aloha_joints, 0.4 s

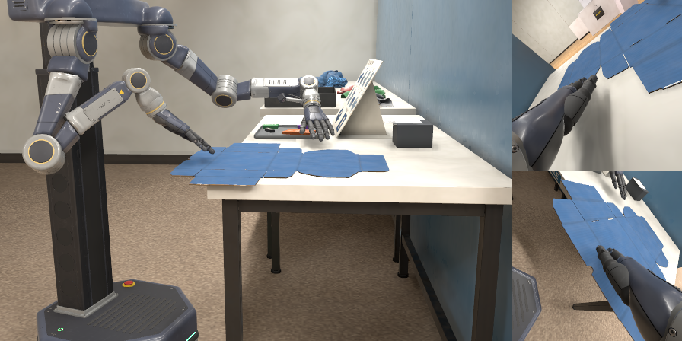R joints 86 23 -118 136 21 -90 5, 295 -79 798, -6 -6 -100, 75 66 -8, 30, tips 55 104 74, 27 144 97, 4 154 102, -17 145 97, -39 120 88. L joints 52 59 -54 45 92 -82 -83, 570 344 774, 8 -18 -98, -44 87 -20, 31, tips 56 -104 74, 27 -145 95, 4 -153 102, -18 -145 97, -40 -123 85. Torso joints 490. Base. Camera 1086 -1424 1090, -37 91 -21, 93 37 -1
[0.900, 1.023, -0.944, 0.794, 1.603, -1.434, -1.447, 0.32, 0.056, -0.104, 0.074, 0.027, -0.145, 0.095, 0.004, -0.153, 0.102, -0.018, -0.145, 0.097, -0.040, -0.123, 0.085, 1.507, 0.406, -2.052, 2.377, 0.374, -1.575, 0.080, 0.31, 0.055, 0.104, 0.074, 0.027, 0.144, 0.097, 0.004, 0.154, 0.102, -0.017, 0.145, 0.097, -0.039, 0.120, 0.088, 0.490, 0.000, 0.000, 0.000]

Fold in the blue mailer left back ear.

[0.840, 1.031, -0.891, 0.682, 1.591, -1.445, -1.543, 0.31, 0.056, -0.103, 0.075, 0.027, -0.144, 0.097, 0.004, -0.153, 0.102, -0.018, -0.145, 0.097, -0.040, -0.123, 0.085, 1.546, 0.487, -2.154, 2.338, 0.367, -1.455, 0.131, 0.30, 0.055, 0.104, 0.074, 0.027, 0.144, 0.096, 0.004, 0.153, 0.102, -0.017, 0.145, 0.097, -0.039, 0.123, 0.085, 0.490, 0.000, 0.000, 0.000]
